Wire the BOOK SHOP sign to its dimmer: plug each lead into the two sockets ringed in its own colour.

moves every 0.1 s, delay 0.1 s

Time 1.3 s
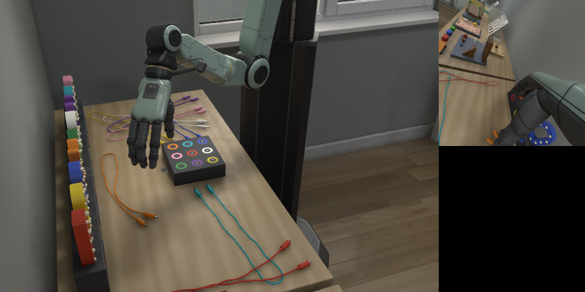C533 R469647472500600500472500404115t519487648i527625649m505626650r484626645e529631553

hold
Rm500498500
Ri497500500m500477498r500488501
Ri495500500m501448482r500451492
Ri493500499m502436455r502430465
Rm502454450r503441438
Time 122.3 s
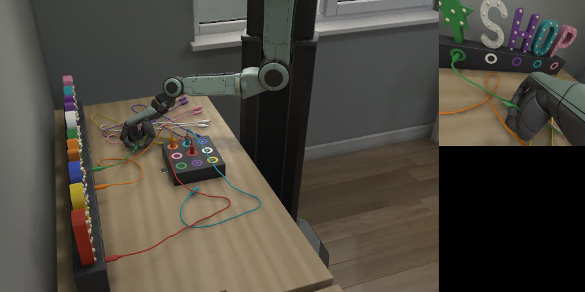C533 R435711569492594467403500523000t522546627i524571630m508552578r487550570e551639568

R501494498r500501498
R501484494m500502499r500502499
R502479485
R503478476t501508497i501492497m500501500
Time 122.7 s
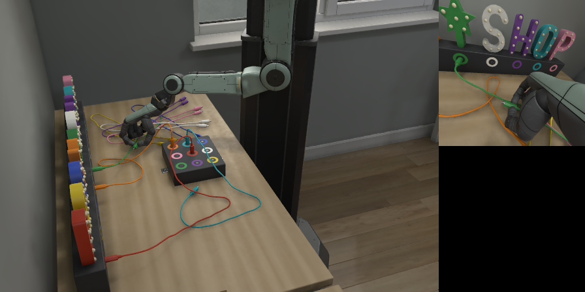C533 R435707567492594467403500523000t522545627i524571630m508554575r487552567e553639568

R504479471
R504481470499499500500t502510495i502490495
R504482470t502512494i502488494
R504482469t503514493i503487493
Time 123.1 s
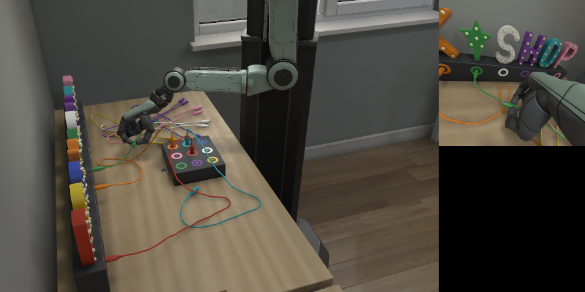C533 R436698555492594467403500523000t522545628i524571630m508554575r487552567e557639568

R504482469t503515492i503485492
R504482470t503517491i503484491
R504485474
R503488479
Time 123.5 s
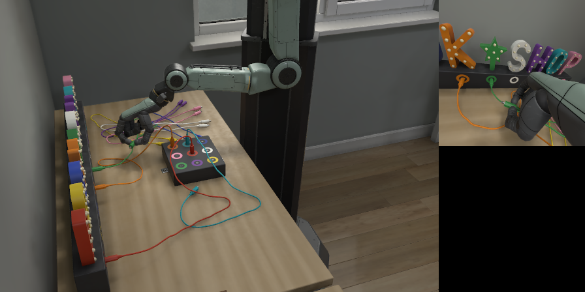C533 R438690541492594467403500523000t522546628i524571630m508554575r487552567e558638570

R502490484
R501493489
R501496493t503515492i503485492
R500498496t502511494i502489494m500500499r500500499
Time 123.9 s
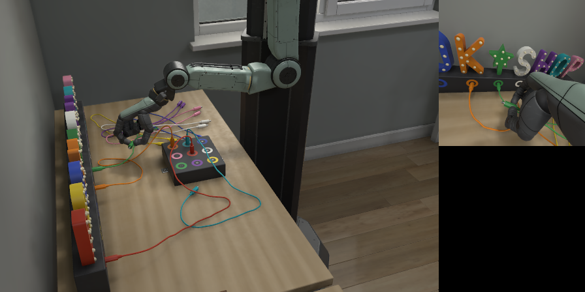C533 R439686535492594467403500523000t522546628i524571630m508554575r487552567e558639571

R500499498t501506497i501493497
hold
Rm500500501
Rr500500501
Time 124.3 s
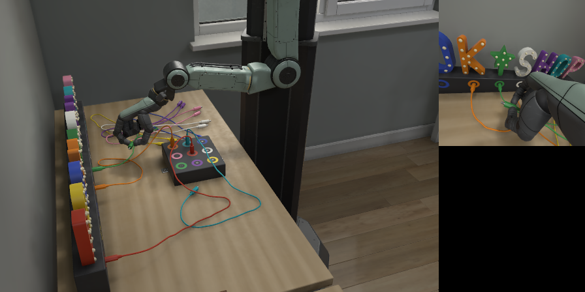C533 R439686534492594467403500522000t522545628i524571630m508554575r487552566e557639571

R500499500
R500493500
R501487500
R503482499503500500500
R507480497507499501500
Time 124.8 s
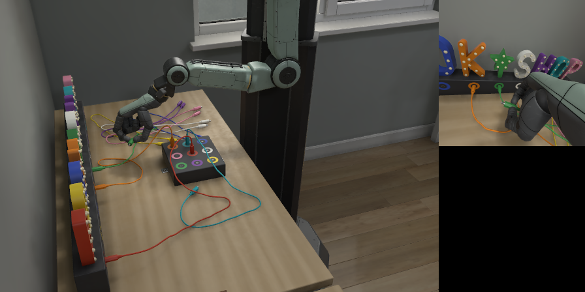C533 R439682534492594467403500522000t521545628i524571630m508554576r487552567e557639571

R511481495510497501500t502508496i502492496
R516484494513496501500t502510495i502490495
R518487492516496501500t502512494i502488494
R520489491517496501500t502514493i502487493
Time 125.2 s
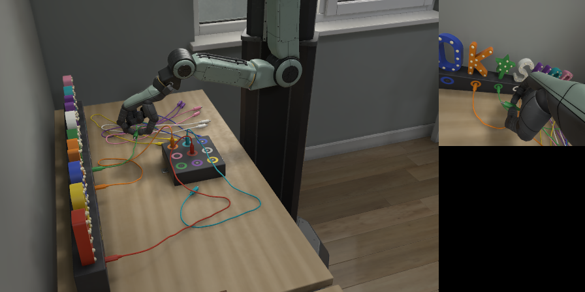C533 R445675533491598483402495518000t522545628i525571630m508554576r487552567e558638573

R520492491518496501500t503515492i503485492
R520495492518496500500t503517490i503484490
R519496492518496500500
R519497491518496501500t503518490i503483490
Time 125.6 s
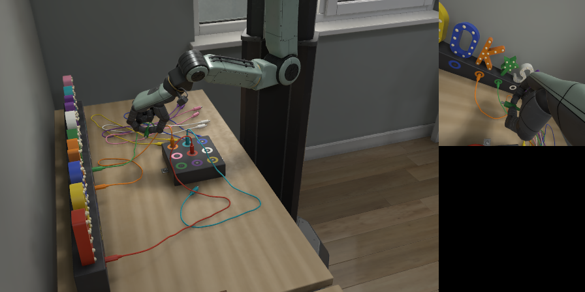C533 R454671530490599510401489510000t522546628i524571630m508554576r487552567e557638575

R519499491518495501500
R518499492518495500500
R518500492518496500500
R518500492518496501500
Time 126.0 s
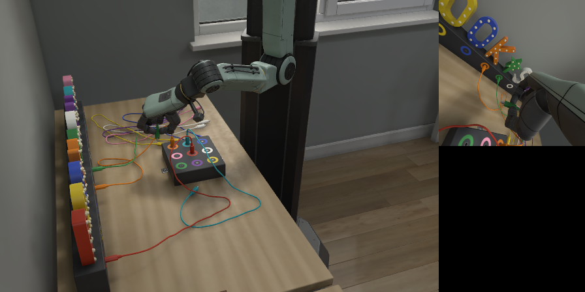C533 R462670528487593536401486500000t522546628i526571630m508554576r487552567e554639576

R518502492518496501500
R518503492518496500500
R518504492518496500500
R518507493518496501500
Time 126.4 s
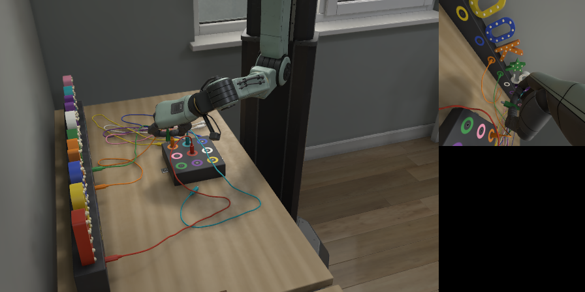C533 R469670525483579559402486490000t522546628i526571630m508554576r487552567e550639574

R516510493518496501500
R514514494518496500500
R510518496517496500500
R506522498517496501500
